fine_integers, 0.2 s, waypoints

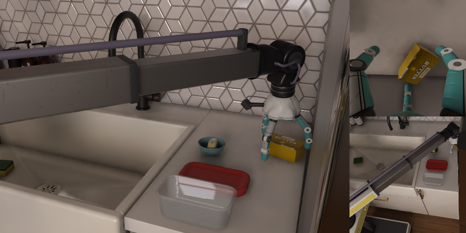R 711 763 44, 4 12 -99, 36 93 12, 130, tips 0 -73 147, 63 36 147, -63 36 147. Camera 773 -163 495, -34 86 -39, 93 37 0
71092,76335,4442,5729,30679,1889,12990,0,-7335,14683,6313,3639,14700,-6282,3646,14671

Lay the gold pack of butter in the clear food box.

71093,76350,4018,5729,30681,1889,13015,0,-7297,14684,6323,3614,14694,-6312,3668,14662
